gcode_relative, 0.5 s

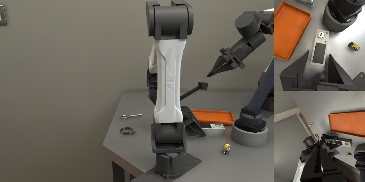R 180 -51 170, 46 59 -66, -61 -33 -72, 4. L 124 75 17, -39 -42 -82, -74 67 1, 62. Camera -308 710 392, 73 -62 -31, -65 -76 -3

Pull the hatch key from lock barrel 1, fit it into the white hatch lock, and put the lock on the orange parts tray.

T1 G91 G1 X0.0 Y0.0 Z0.0 A0.0 B0.0 C0.0 S0.0
T2 G91 G1 X-0.7 Y-1.2 Z0.3 A-0.1 B0.3 C0.2 S26.9
